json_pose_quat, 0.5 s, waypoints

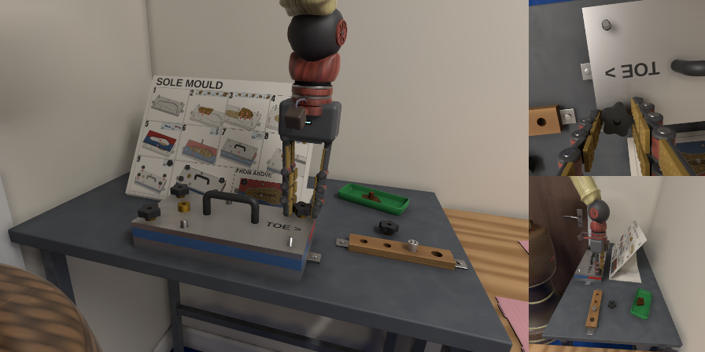R 540 -217 77, 1 0 -100, 14 99 0, 33. Camera 17 -252 320, 92 19 -35, 21 -98 3
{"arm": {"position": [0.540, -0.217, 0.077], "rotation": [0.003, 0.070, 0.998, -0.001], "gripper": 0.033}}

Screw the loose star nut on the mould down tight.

{"arm": {"rotation": [0.001, 0.560, 0.828, 0.002], "gripper": 0.023}}
